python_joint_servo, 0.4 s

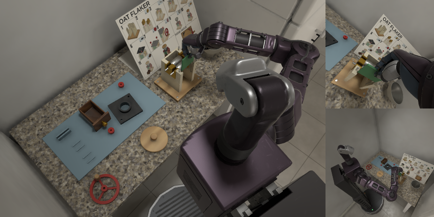R joints 57 66 -60 118 53 -65 43, 497 -233 218, 3 0 -100, 99 17 3, 0, tips 12 32 104, 20 44 105, 5 45 105, -9 36 47, -18 36 43. Torso joints 793. Base. Camera -40 212 1001, 42 -26 -87, -52 -85 0
arm.servo_j([0.988, 1.153, -1.041, 2.058, 0.920, -1.140, 0.742])
arm.gripper.move(0.000)
arm.move_thumb(0.012, 0.032, 0.104)
arm.move_index(0.020, 0.044, 0.105)
arm.move_middle(0.005, 0.045, 0.105)
arm.move_ring(-0.009, 0.036, 0.047)
arm.move_little(-0.018, 0.036, 0.043)
torso.move(0.793)
base.move(0.000, 0.000, 0.000)

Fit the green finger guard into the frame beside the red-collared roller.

arm.servo_j([0.975, 1.150, -1.045, 2.065, 0.890, -1.136, 0.764])
arm.move_thumb(0.014, 0.045, 0.100)
arm.move_index(0.018, 0.035, 0.101)
arm.move_middle(0.004, 0.040, 0.103)
arm.move_ring(-0.009, 0.036, 0.046)
